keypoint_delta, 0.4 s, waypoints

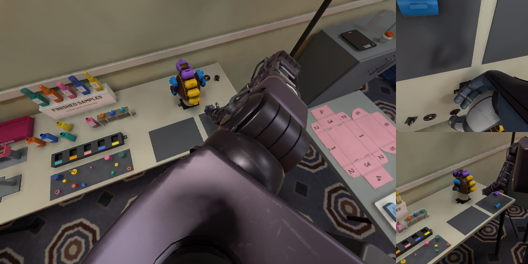R 90 660 453, 20 23 95, -63 78 -6, 18, tips 12 24 104, 20 55 105, 5 55 105, -8 33 55, -18 33 50. Base. Head -51 66. Camera 1550, 0 91 41, 100 0 0

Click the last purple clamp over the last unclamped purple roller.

R525490534547557464540535475t500500500i500500500m500500500r500500500l500500499 B500500500 E501499
